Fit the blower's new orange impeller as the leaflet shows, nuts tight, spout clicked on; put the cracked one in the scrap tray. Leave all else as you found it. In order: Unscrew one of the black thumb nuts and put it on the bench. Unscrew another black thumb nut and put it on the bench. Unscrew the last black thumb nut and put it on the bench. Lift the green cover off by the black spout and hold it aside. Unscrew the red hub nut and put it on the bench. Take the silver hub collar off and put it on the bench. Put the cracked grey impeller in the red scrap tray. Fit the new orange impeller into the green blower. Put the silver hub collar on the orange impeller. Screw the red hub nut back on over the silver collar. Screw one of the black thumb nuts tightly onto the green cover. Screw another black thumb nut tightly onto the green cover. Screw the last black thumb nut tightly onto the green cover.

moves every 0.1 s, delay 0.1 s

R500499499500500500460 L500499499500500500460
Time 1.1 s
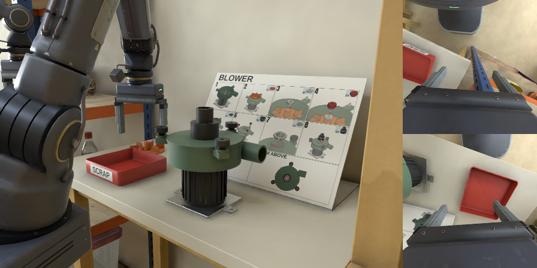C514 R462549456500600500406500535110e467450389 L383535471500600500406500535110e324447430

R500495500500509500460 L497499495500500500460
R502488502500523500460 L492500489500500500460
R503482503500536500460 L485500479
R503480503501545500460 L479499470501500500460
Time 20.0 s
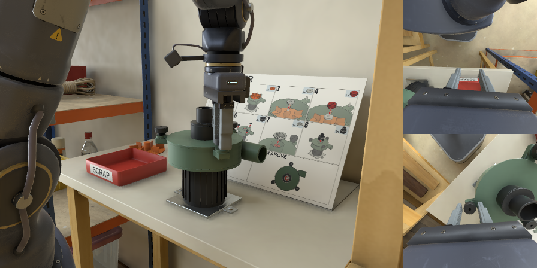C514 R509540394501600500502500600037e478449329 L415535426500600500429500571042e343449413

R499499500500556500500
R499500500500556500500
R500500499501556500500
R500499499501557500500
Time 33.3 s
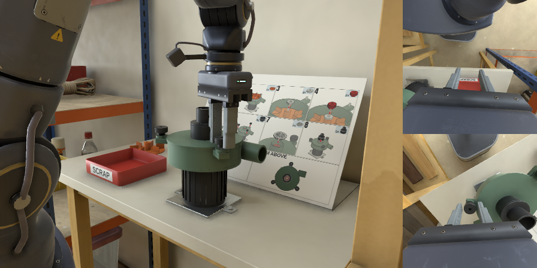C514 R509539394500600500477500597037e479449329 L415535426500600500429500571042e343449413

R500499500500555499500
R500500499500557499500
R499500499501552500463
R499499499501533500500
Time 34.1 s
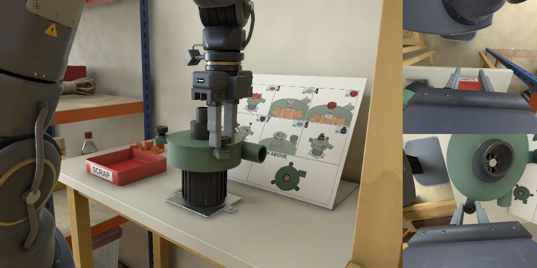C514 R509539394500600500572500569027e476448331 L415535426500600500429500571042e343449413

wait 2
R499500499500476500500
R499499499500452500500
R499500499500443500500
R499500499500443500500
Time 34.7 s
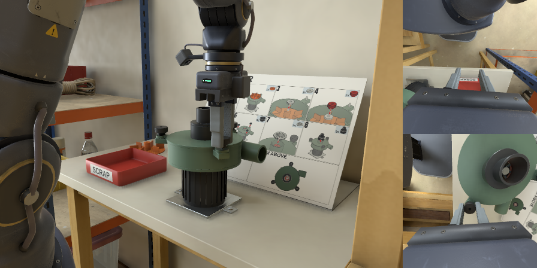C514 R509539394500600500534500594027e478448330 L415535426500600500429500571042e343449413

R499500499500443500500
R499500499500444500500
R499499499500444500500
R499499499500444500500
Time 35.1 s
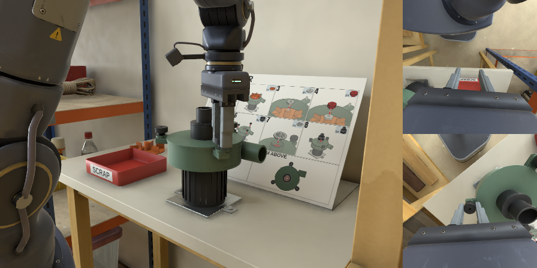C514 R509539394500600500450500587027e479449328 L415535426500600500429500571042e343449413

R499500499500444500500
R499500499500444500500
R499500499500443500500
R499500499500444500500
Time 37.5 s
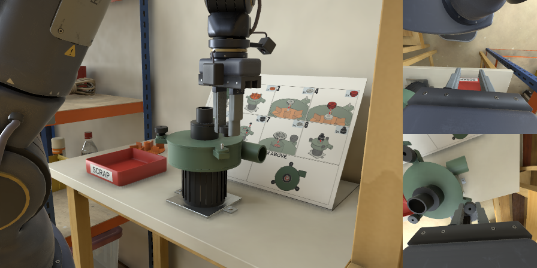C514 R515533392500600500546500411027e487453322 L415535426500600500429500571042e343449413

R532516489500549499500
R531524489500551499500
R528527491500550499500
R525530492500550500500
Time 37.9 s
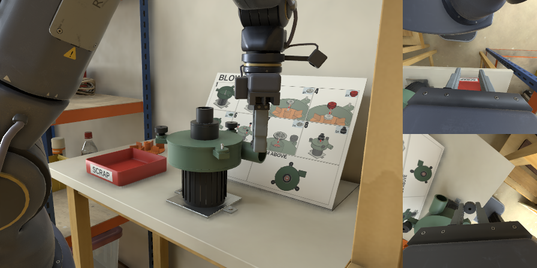C514 R528543387500600500471500404027e491455325 L415535426500600500429500571042e343449413

R519533493500549500500
R514536494500550499500
R511538496500550499500
R507539497500549499500
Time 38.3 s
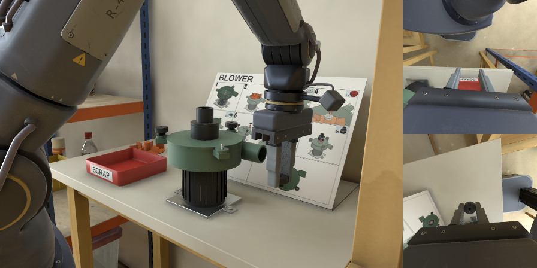C514 R536559385500600500413500450027e496459331 L415535426500600500429500571042e342449413

R503538498500547499500
R501532499501536499500
R500524500501522500500
R499516499500511500500
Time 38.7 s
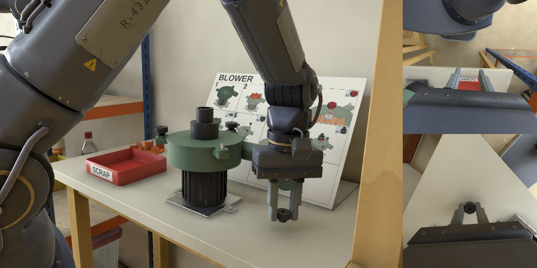C514 R537574385500600500400500502027e500463338 L415535426500600500429500571042e342449413

R499509499500504500515
R499503500
hold
hold
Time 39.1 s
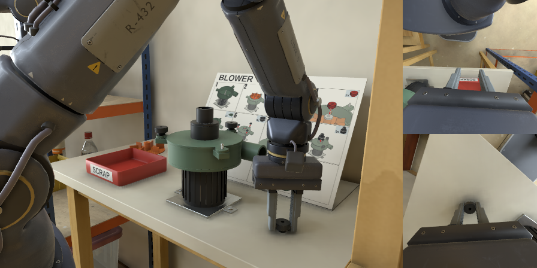C514 R537576384500600500400500506033e501464339 L415535426500600500429500571042e342449413

hold
hold
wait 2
R499489499500501500500
R499478499500505500500
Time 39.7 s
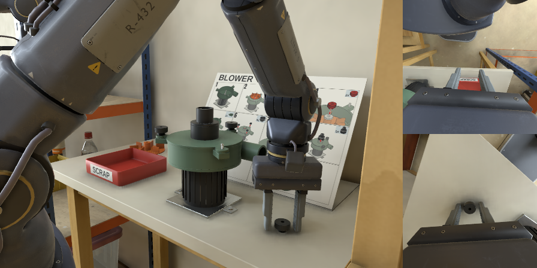C514 R536575384500600500400500507042e500463339 L415535426500600500429500571042e342449413

R500466500500516500500
R500456500500527500500
R499450499500533500500
R498447500500536500500
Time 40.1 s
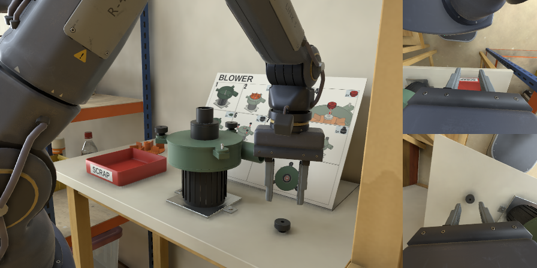C514 R537557384500600500409500541042e492457334 L415535426500600500429500571042e342449413

R497448501500536500500
R494449503500536500500
R487451507500536500500
R479457512500535500500
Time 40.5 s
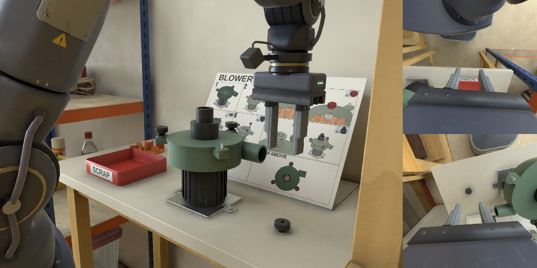C514 R534534386501600500444500583042e483451331 L415535426500600500429500571042e343449413

R469466518500536500500
R462474522500536501500
R457484524500536501500
R455490525500537500500
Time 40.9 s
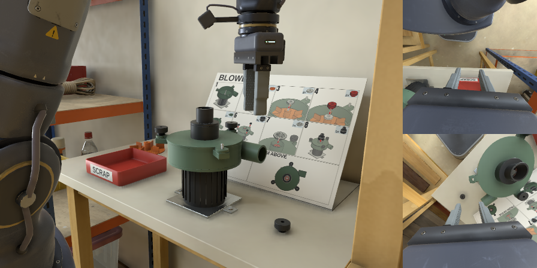C514 R518523396500600500495500600042e477448331 L415535426500600500429500571042e343449413

R455493526500536500500
R454494527500537500500
R456495525500536500500
R455496525501536501500
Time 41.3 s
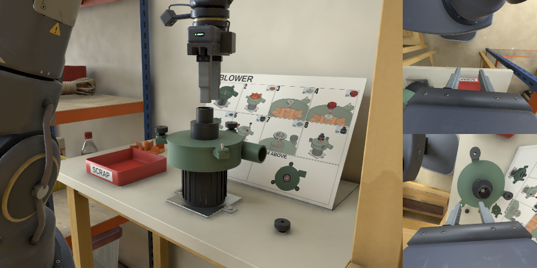C514 R499520408501600499548500588042e472447336 L415535426500600500429500571042e343449413

R456500526501536501500
R458507525500535500500
R466519519500534500500
R476528513501530500500
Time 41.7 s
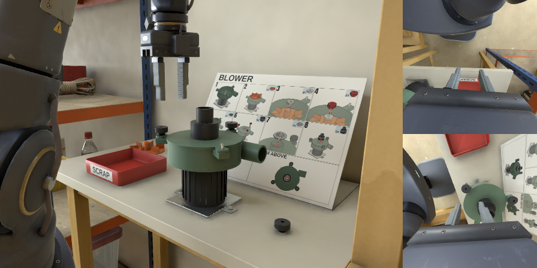C514 R482524419500600499586500551042e466447345 L415535426500600500429500571042e343449413

R487528506501519500500
R496520501501507500500
R500510499
R500502499
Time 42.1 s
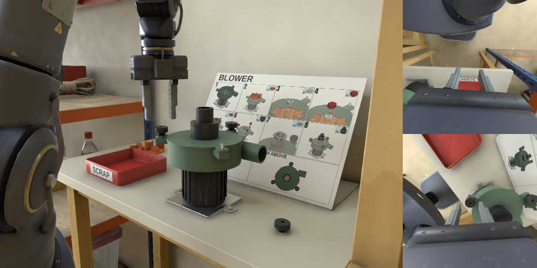C514 R479533421500600500594500535042e465447349 L415535426500600500429500571042e343449413

hold
hold
R500507499
R500515499
R500516499
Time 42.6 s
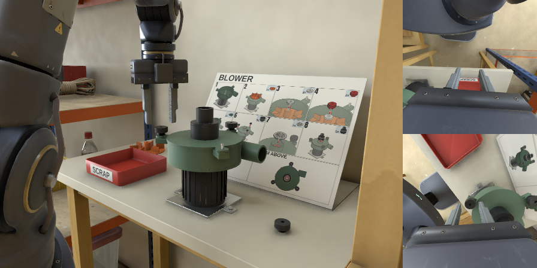C514 R479537421500600500594500535042e465448350 L415535426500600500429500571042e343449413

R500512499500500500460
R500506499500500500460
R499502499500500500460
R499500498500500500464
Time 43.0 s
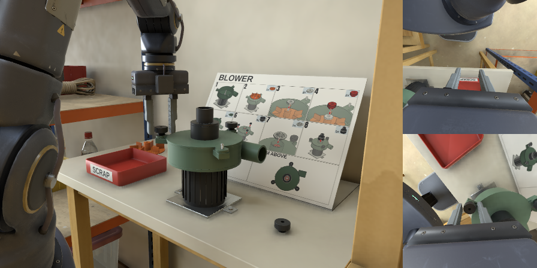C514 R479540421500600500594500535027e466448352 L415535426500600500429500571042e343449413

hold
hold
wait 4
R500499499500477500500
R500499499500453500500
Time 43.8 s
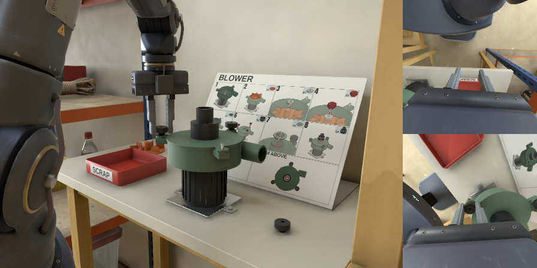C514 R479540421500600500588500548025e466448351 L415535426500600500429500571042e342449413

R500499499500445500500
R499499499500446500500
R499499499500444500500
R499499499500443500500e516504497
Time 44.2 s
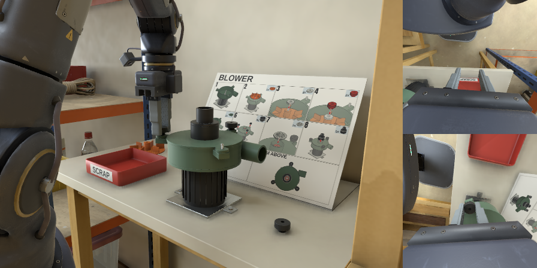C514 R479540421500600500522500597025e472449350 L415535426500600500429500571042e342449413

R499499499500445500500
R499499499500444500500
R499499499500444500500
R499499499500444500500
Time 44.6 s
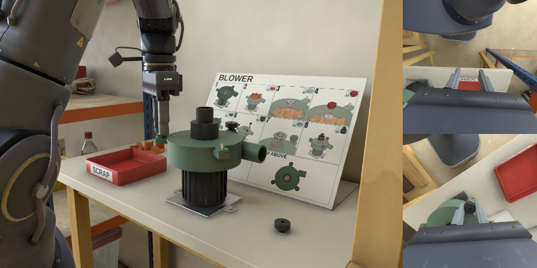C514 R479540421500600500442500581025e477451349 L415535426500600500429500571042e342449413

R499499499499445500500
R499499499499443500500
R500499499500445500500
R500499498500444500500
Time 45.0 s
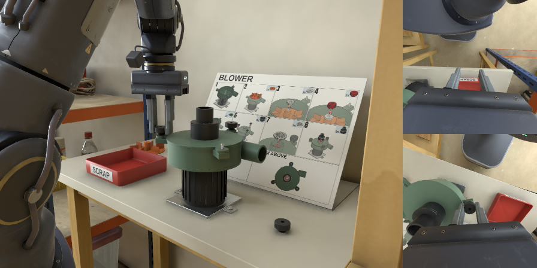C514 R479540421500600500401500510025e482453348 L415535426500600500429500571042e342449413

R500499498500445500500
R500499499500444500500
R500499499500445500500
R500499499500445500500
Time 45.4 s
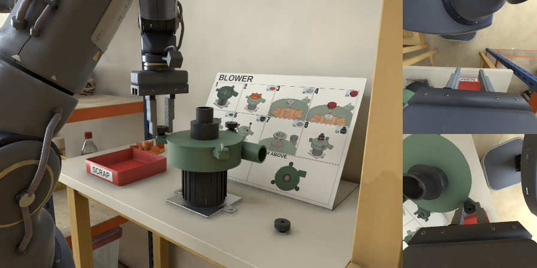C514 R479540421500600500426500433025e487456347 L415535426500600500429500571042e342449413

R500499499500444500500
R500499499500444500500e515510500
R500499499500444500500
R500499499500445500500
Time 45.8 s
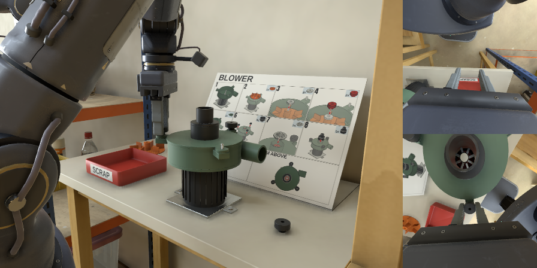C514 R479540421500600500502500400025e493460347 L415535426500600500429500571042e342449413

R500499499500445499500
R500499499500443499500
R500499499500445500500
R500499499500449500511
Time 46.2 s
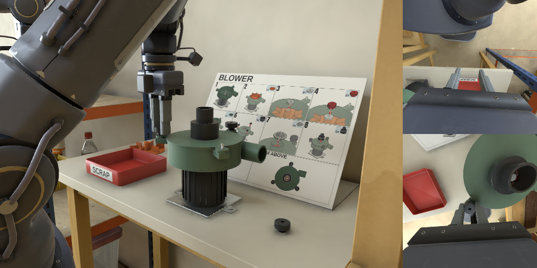C514 R479540421500600500575500434025e498464347 L415535426500600500429500571042e342449413

R500499499500467500500
hold
hold
hold
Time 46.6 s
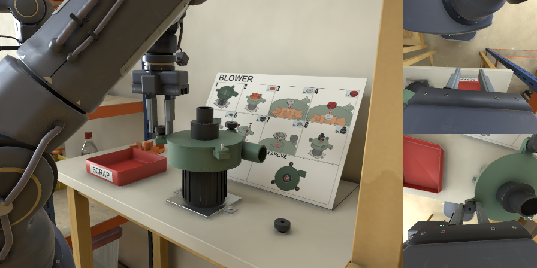C514 R479540421500600500591500459036e500465347 L415535426500600500429500571042e342449413

hold
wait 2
R499500499500523500500
R499500499500547500500e491493500
R498499499500556500500
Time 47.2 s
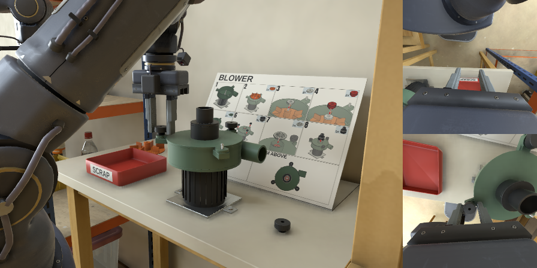C514 R479540421500600500579500438036e498464347 L415535426500600500429500571042e343449413

R500499499500556500500
R500499499500555500500
R499499499500556500500
R499500499500555500500
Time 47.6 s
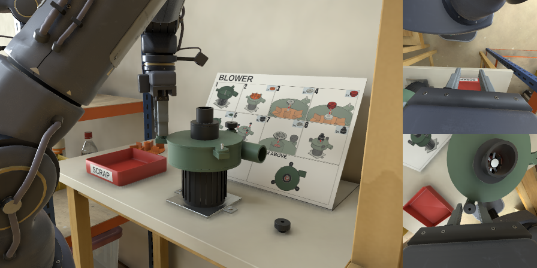C514 R479540421500600500505500400036e492459347 L415535426500600500429500571042e342449413

R500499499500555500500
R500499499500555500500
R499499499500555500500
R499499499500555500500
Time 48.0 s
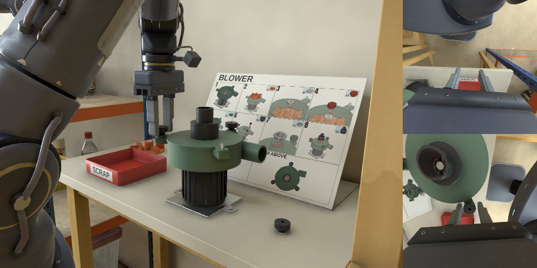C514 R479540421500600500429500429036e487456347 L415535426500600500429500571042e342449413

R500499499500556500500
R500500499500556500500
R499500499500556500500
R499499500500556500500e492496502
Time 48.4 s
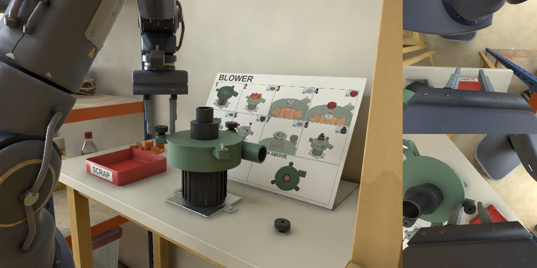C514 R479540421500600500400500506036e481453348 L415535426500600500429500571042e342449413

R500499500500556500500
R500500499500555500500
R499499498500555500500
R499499498500555500500
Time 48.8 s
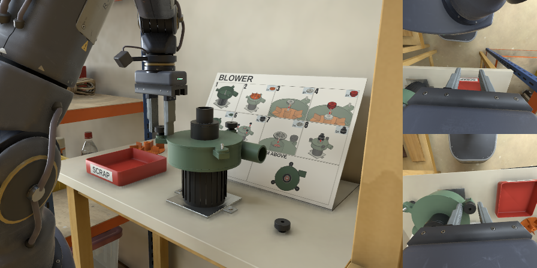C514 R479540421500600500438500579036e477451349 L415535426500600500429500571042e343449413

R500499499500556500500
R500499500500556500500
R499499499500556500500
R499500499500555500500
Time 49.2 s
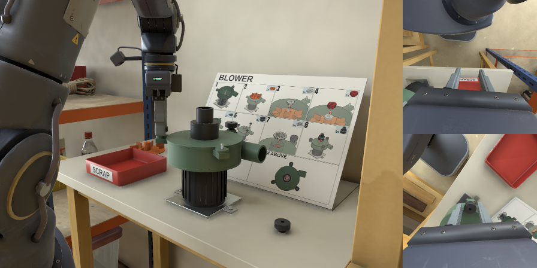C514 R479540421500600500519500598036e472449350 L415535426500600500429500571042e343449413

R500500499500555499500
R500499499500556499500
R499499499501552500464
R499499499501533500500
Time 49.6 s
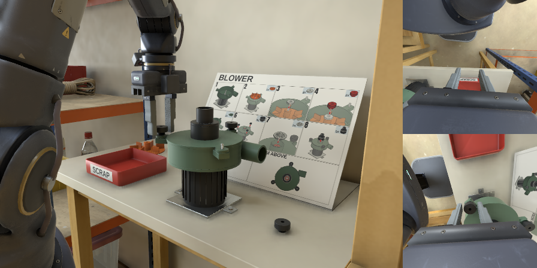C514 R479540421500600500585500552036e466448351 L415535426500600500429500571042e343449413

R500499499500511500500
hold
hold
hold
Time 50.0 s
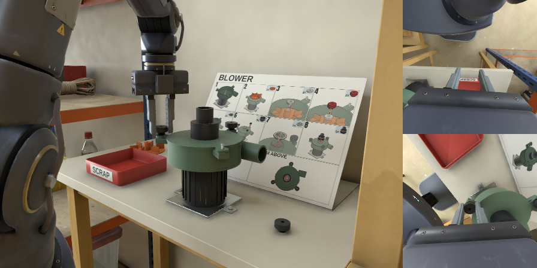C514 R479540421500600500594500535025e466448351 L415535426500600500429500571042e343449413

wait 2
R499499499500477500500
R499499499500453500500
R499499499500445500500
R499499499500444500500
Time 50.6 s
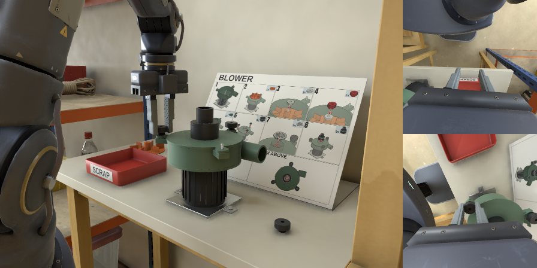C514 R479540421500600500569500572025e469449351 L415535426500600500429500571042e343449413

R499499499500444500500e515504497
R499499499500445500500
R499499499500445500500
R499499499500444500500
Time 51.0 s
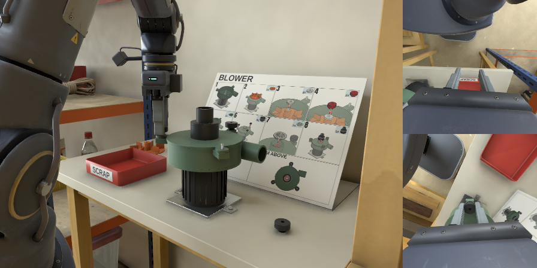C514 R479540421500600500492500600025e475450349 L415535426500600500429500571042e342449413

R499499499500444500500
R499499498500444500500
R499499498500444500500
R499499498500444500500
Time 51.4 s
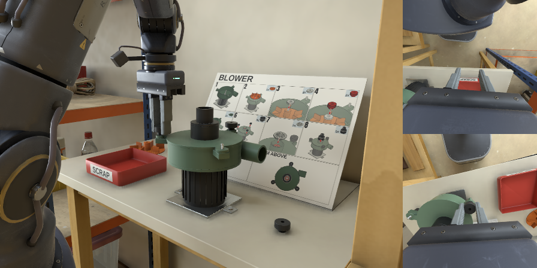C514 R479540421500600500420500560025e480452348 L415535426500600500429500571042e342449413

R499499498500444500500
R499499498500444500500
R499499498500443500500
R499499498500444500500
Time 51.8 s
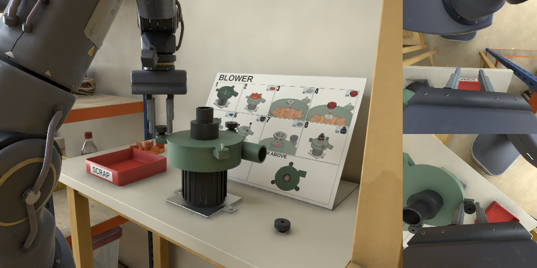C514 R479540421500600500402500480025e484454348 L415535426500600500429500571042e342449413

R499499498500444500500e515509500
R499499498499444500500
R499499498500445500500
R499499498500445500500
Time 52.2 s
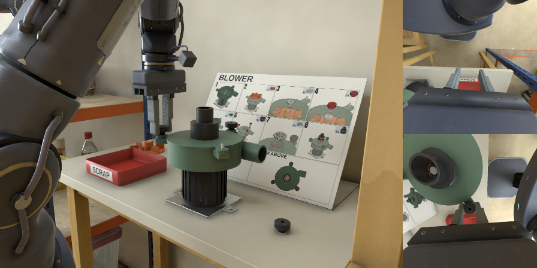C514 R479540421500600500451500413025e490458347 L415535426500600500429500571042e342449413

R499499498500445500500
R499499498500445500500
R499499499500444499500
R499499499500444499500
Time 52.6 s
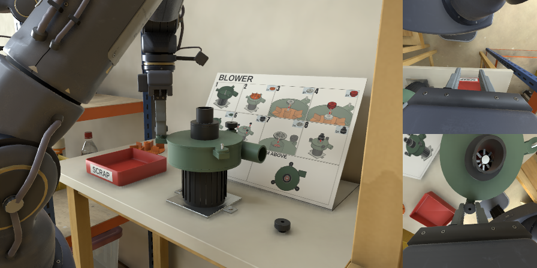C514 R479540421500600500532500405025e495461347 L415535426500600500429500571042e342449413

R499499499500444500500
R499499499500449500511
R499499499500468500500
R499499499500489500500
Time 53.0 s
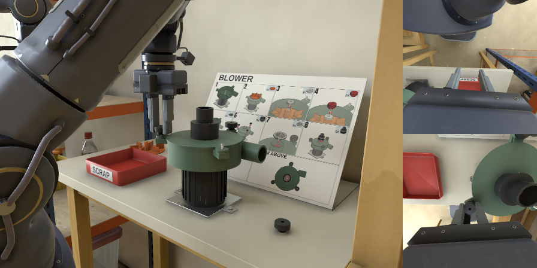C514 R479540421500600500589500455025e500465347 L415535426500600500429500571042e342449413

hold
R499499499500500500500
R500500499
hold
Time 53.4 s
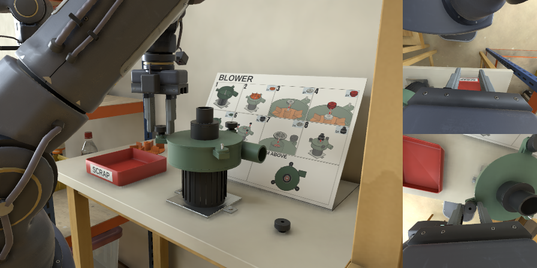C514 R478540421500600500591500459036e500465347 L415535426500600500429500571042e342449413

hold
hold
R500499499500524500500e497498500
R500499499500547500500
R499499499500554500500
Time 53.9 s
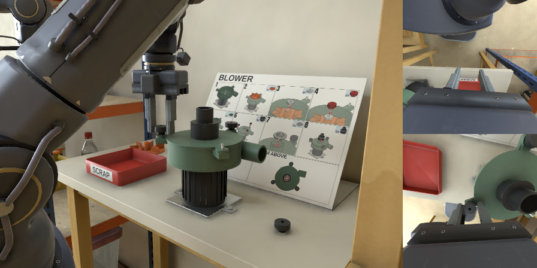C514 R479540421500600500579500438036e498464347 L415535426500600500429500571042e342450413

R499499499500556500500
R499499499500557500500
R500499499500557500500
R500500499500555500500
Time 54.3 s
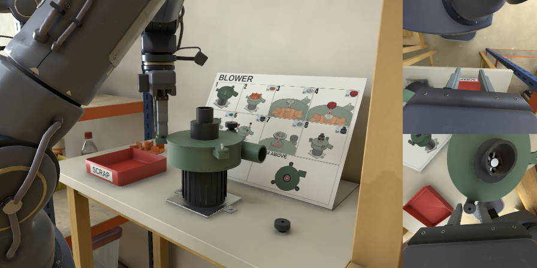C514 R478540421500600500506500400036e492459347 L415535426500600500429500571042e342450413

R500499499500556500500
R499499499500555500500
R499499500500555500500
R499499499500556500500
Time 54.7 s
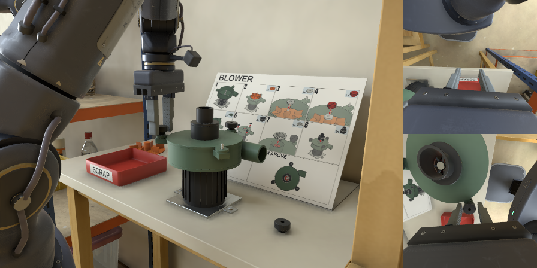C514 R479540421500600500429500429036e486456348 L415535426500600500429500571042e342450413

R500499499500555500500
R500500499500556500500
R500500499500556500500e492496501
R499499499500555500500
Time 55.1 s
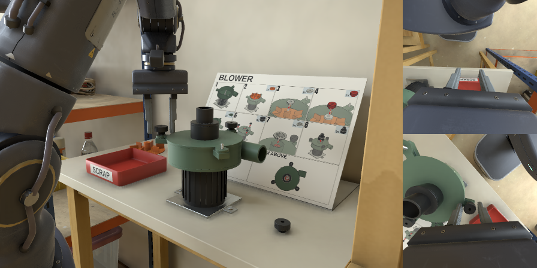C514 R479540421500600500400500507036e482453348 L415535426500600500429500571042e343449413

R499499499500555500500
R499499499500555500500
R500499499500556500500
R500499499500556500500
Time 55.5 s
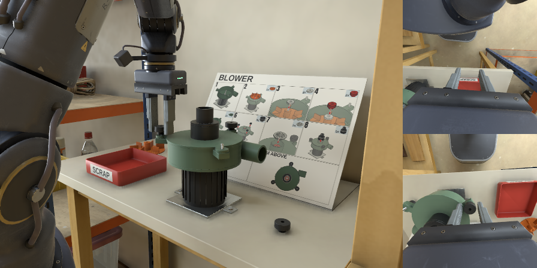C514 R479540421500600500438500579036e477451349 L415535426500600500429500571042e343449413

R500500499500556500500
R500500499500556499500
R499499499500556499500
R499499499500555500500
